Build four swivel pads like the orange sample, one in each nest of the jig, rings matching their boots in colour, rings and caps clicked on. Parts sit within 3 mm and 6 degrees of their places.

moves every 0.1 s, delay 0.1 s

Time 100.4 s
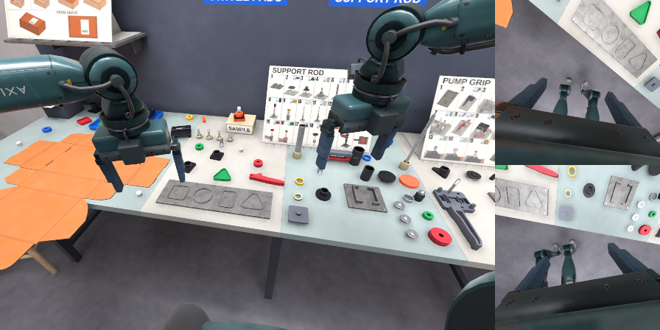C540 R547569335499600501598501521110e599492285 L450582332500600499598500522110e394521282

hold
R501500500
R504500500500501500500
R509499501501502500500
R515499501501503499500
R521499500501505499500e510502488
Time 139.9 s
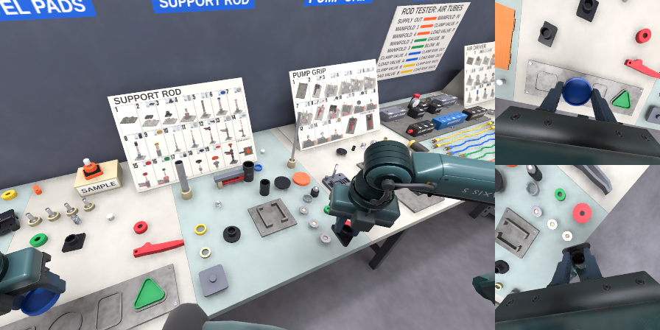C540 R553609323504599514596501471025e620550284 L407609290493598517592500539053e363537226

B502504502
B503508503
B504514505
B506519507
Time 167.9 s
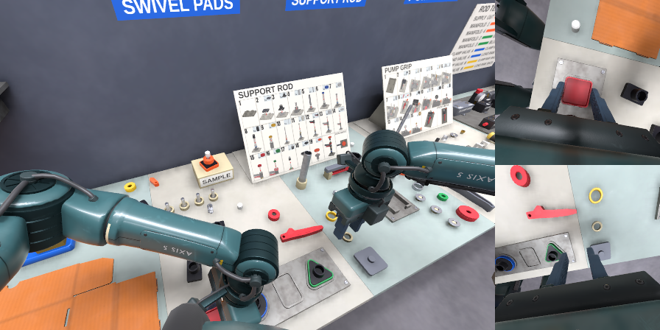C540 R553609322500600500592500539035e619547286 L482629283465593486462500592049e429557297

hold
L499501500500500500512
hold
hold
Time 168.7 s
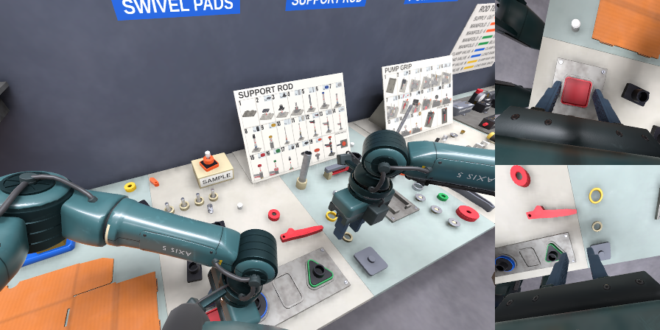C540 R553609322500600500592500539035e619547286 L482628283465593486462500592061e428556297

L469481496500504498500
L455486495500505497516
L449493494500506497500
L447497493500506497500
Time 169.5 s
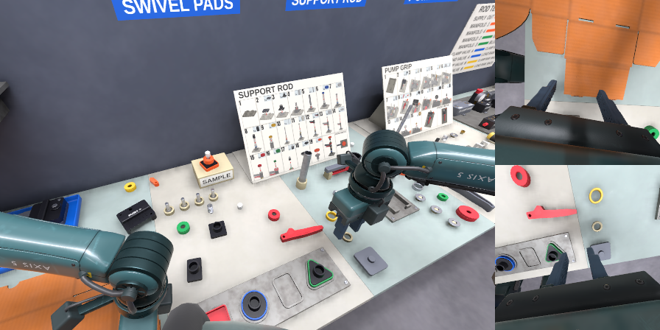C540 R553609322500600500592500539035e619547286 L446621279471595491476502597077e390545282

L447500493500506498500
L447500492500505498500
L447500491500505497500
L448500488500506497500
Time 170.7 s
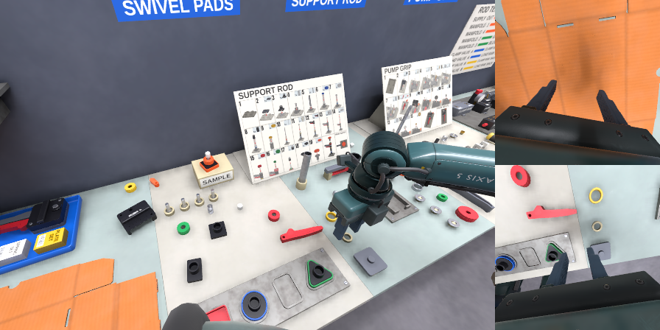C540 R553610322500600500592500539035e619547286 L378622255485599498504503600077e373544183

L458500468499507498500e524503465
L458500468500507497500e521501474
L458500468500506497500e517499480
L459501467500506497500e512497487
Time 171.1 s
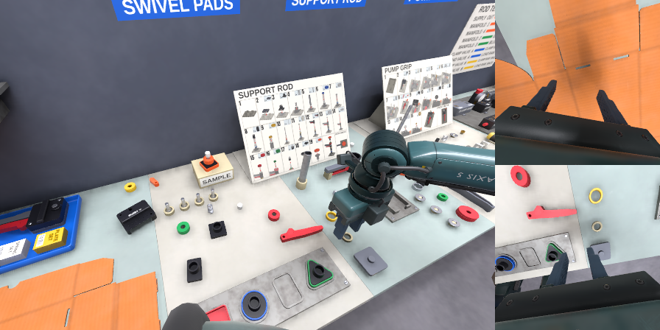C540 R553609322500600500592500539035e619547286 L361621243489599499513502599077e381545172

L459501467500506497500e508499492
L458500468499506498500e504500496
L458500468500507498500e501500499
L458501468500507497500e497501503
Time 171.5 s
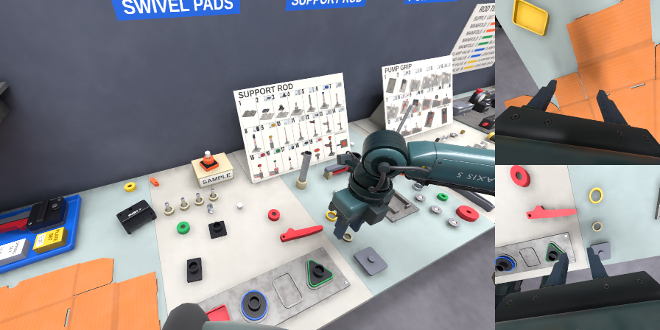C540 R553609322500600500592500539035e619547286 L340621227494600500523502597077e385544168

L458502468500506497500e494505507
L460504470500506497500e490505511
L462507470499505498500e488505514
L469506475499504499500
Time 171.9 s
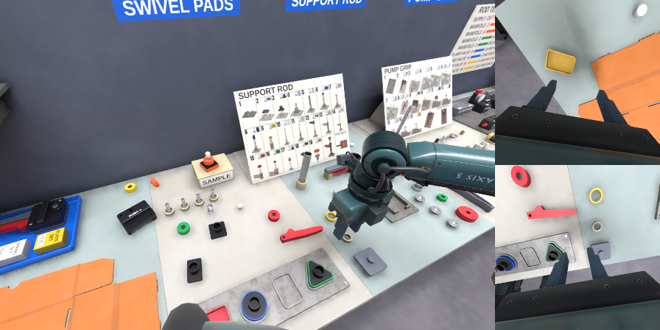C540 R553610322500600500592500539035e619547286 L324623215499600501531499595077e382546171

L480504485
L490502493499501500500
L496500498
hold
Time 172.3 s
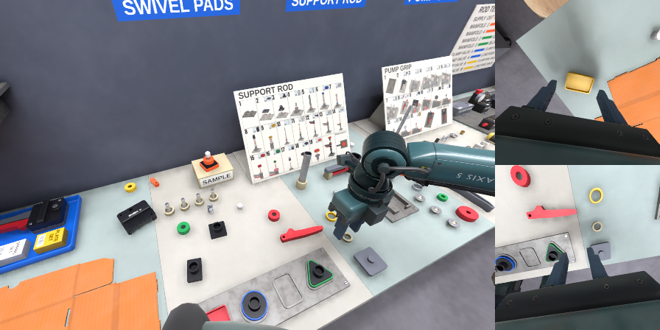C540 R553610322500600500592500539035e619547286 L314625207500600500534500594077e378547176

hold
L502511501
L503521503500501500500
L502520503
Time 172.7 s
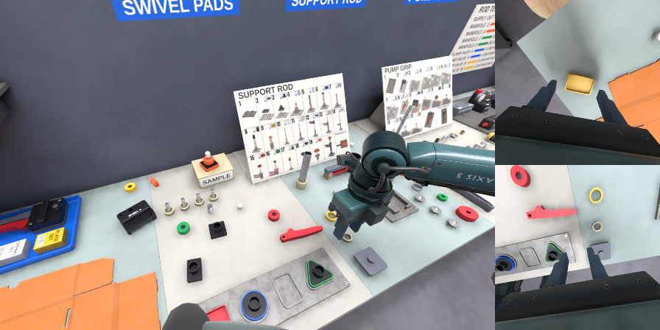C540 R553610322500600500592500539035e619547286 L314628207500600500534500594077e378548177

L500514501
L500507500
hold
hold
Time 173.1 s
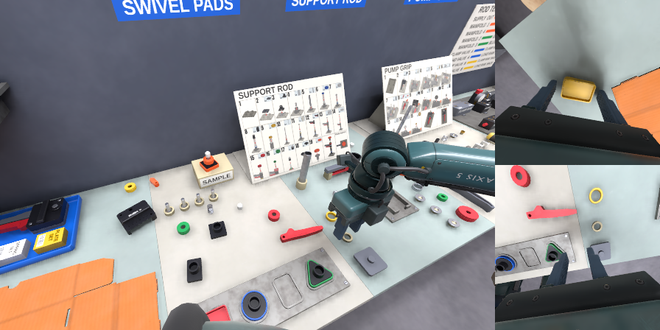C540 R553610322500600500592500539035e619547286 L315633208500600500535500594077e377549178

L500500500500500500470
hold
hold
hold
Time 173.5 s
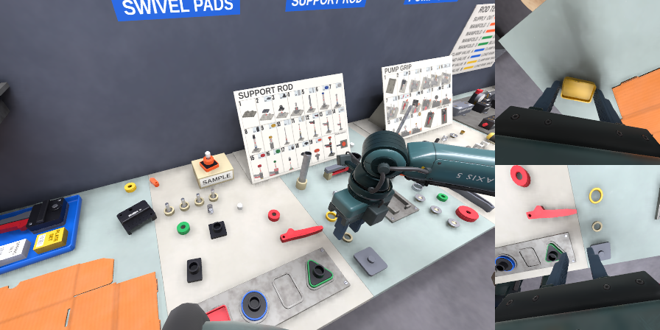C540 R553610322500600500592500539035e619547286 L315633208500600500535500594058e377549178

hold
hold
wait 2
L503490502500499500500
L507480505e507496490
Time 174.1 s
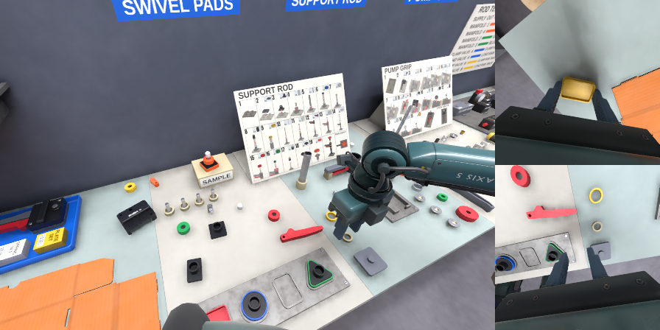C540 R553610322500600500592500539035e619547286 L315633208500600500535500594057e377549178

L520476513500497500500e512495484
L532477522501495500500e514492482
L539482528500495500500e514492484
L542489530500495500500e509496490
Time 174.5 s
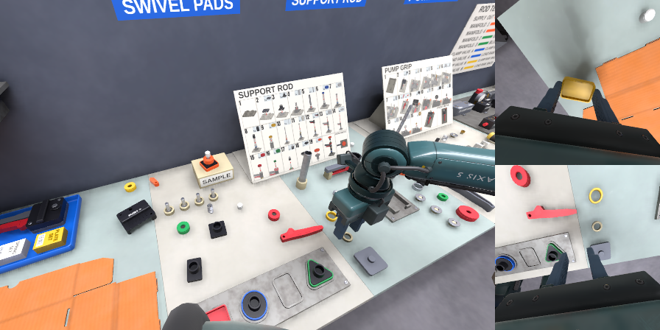C540 R553609322500600500592500539035e619547286 L325622215499600500530500595057e381546172

L543496531501495500500e506495493
L544499531500495499500e503496496
L544499531500495499500
L543500531501495499500e497501504
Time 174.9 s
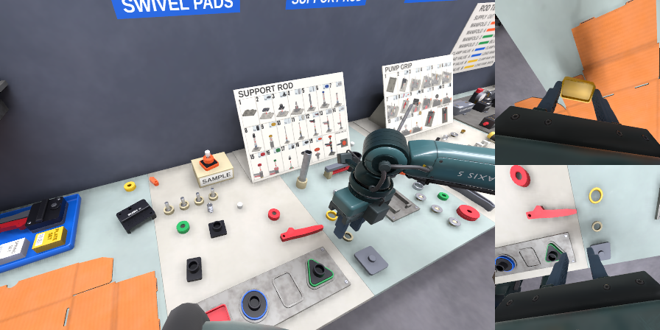C540 R553609322500600500592500539035e619547286 L347619230499600500522500598057e384542168

L544501531501495499500e495501505
L544500532500495500500e491502509
L544500531500495500500
L543500531500495500500
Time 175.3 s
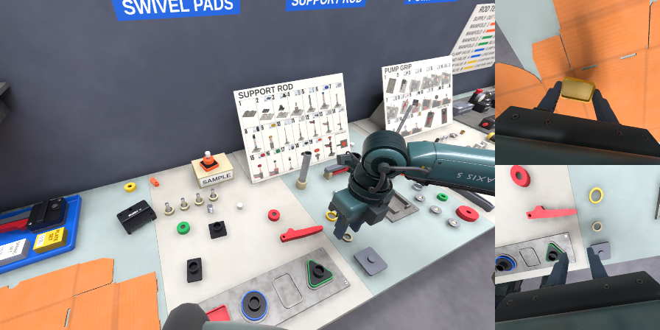C540 R553609322500600500592500539035e619547286 L365620242499600500515500599057e382544171

L543500531500494499500e481501523
L544500531501494499500e480502529
L544500531501495500500e478501537
L544500531500495500500
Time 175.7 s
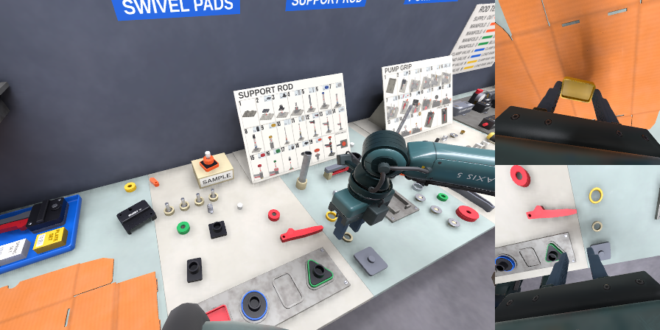C540 R553609322500600500592500539035e619547286 L384620255499600500507500600057e374544182

L543500531500495499500
L544500531501494499500
L545500530501494499500
L546499528500495500500
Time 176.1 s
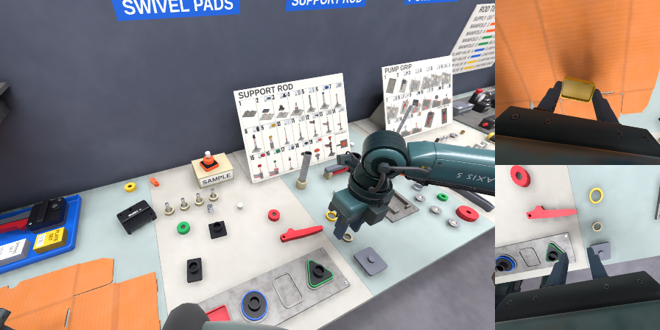C540 R553609322500600500592500539035e619547286 L407620270500600500498500600057e363542214

L547499525500495500500
L549500522501494499500e507496571
L551500518501494499500
L551499516500495499500
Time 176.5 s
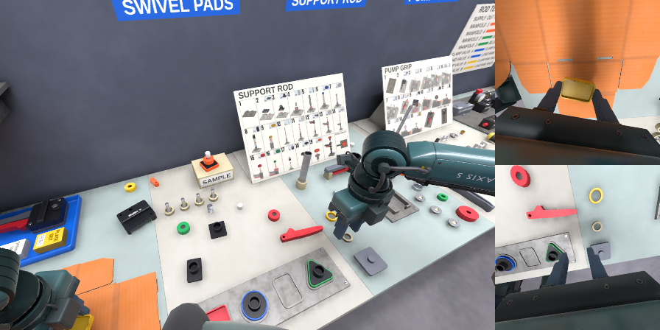C540 R553610322500600500592500539035e619547286 L425620279499600500491500600057e364541238

L552500514500495499500
L553500513500495500500e533506561
L553500511500495500500e539505557
L553500511501495499500
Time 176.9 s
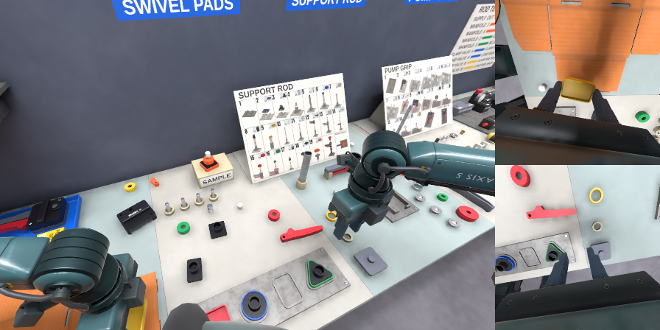C540 R553609322500600500592500539035e619547286 L451620285499600500483500598057e381543273

L553499512501495499500
L552499512500495500500
L553500511500494500500
L552500511500495499500
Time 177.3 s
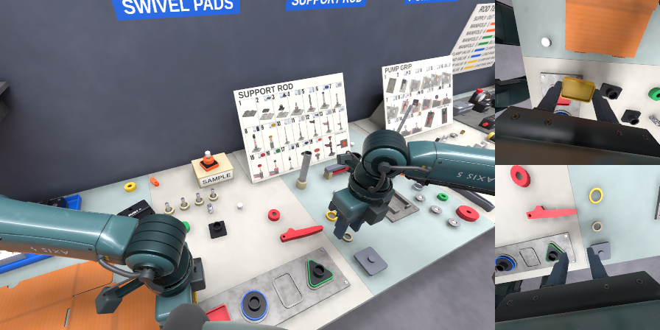C540 R553609322500600500592500539035e619547286 L475620290499600500474500597057e402548290

L552500511500495499500e548505522
L552500511501495499500
L552500511501495500500
L551501511500495500500
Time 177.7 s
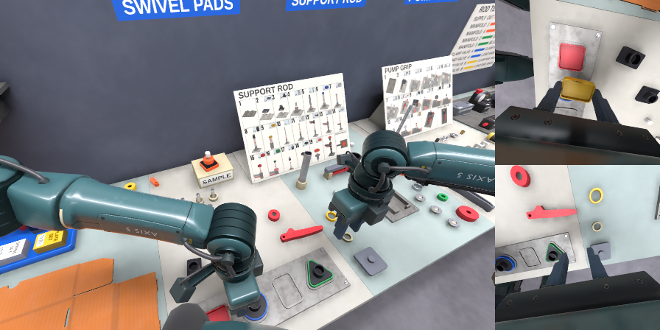C540 R553609322500600500592500539035e619547286 L498620294499600500467500594057e425551298

L547507511500496499500
L540512509501497499500
L526511506501498500500
L513507504
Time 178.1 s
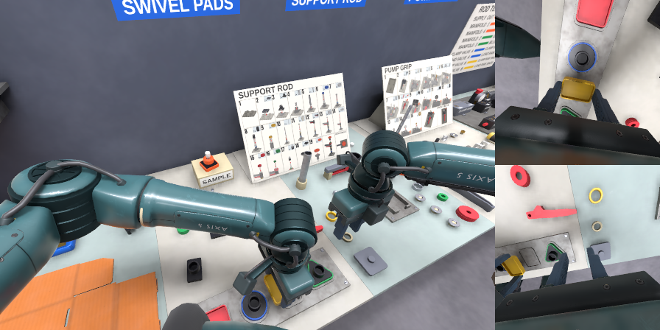C540 R553609322500600500592500539035e619547286 L516624298499600500462500592057e442555298

L505504502
L501501501500500499500
L500500500
hold
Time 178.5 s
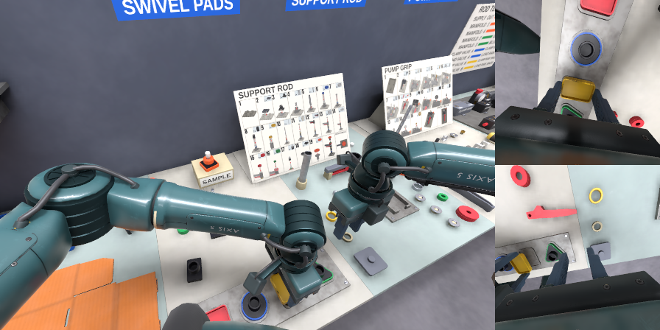C540 R553609322500600500592500539035e619547286 L517625298500600500462500592057e444555298

L500501500
L504505502
L509509504
L507510503
L503510501
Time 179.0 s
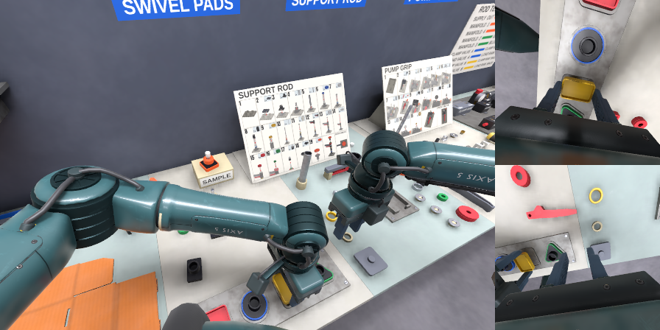C540 R553609322500600500592500539035e619547286 L519627299500600500462500592057e446556298

L500509500
L500508500
hold
hold
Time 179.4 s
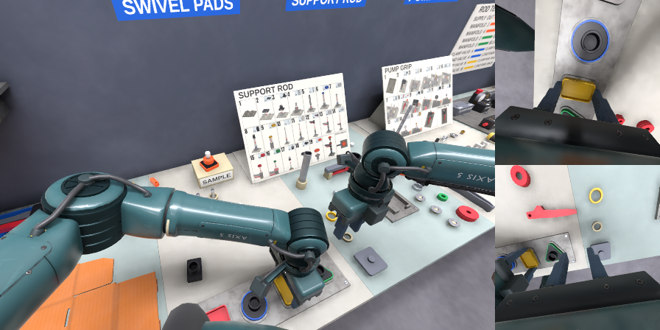C540 R553609322500600500592500539035e619547286 L520631299500600500462500592057e447559297

L500501500500499500500
hold
L500501500500500500512
hold
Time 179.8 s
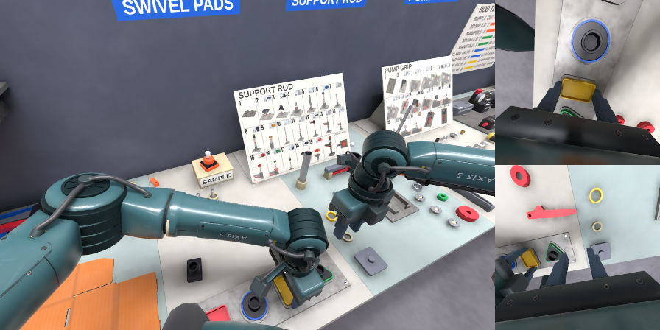C540 R553609322500600500592500539035e619547286 L520631299500600500461500592057e447559297

hold
hold
L501500499
L500493499500501500500
L496484501500502500500
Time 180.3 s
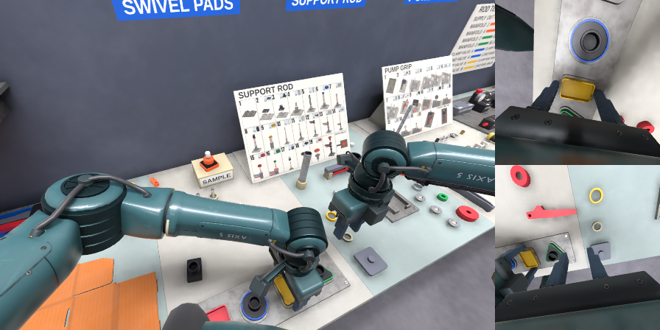C540 R553609322500600500592500539035e619547286 L520631299500600500462500592069e447558298

L483480504500506500500
L470481506500510500500
L460487509500512500500
L455494510500512501476
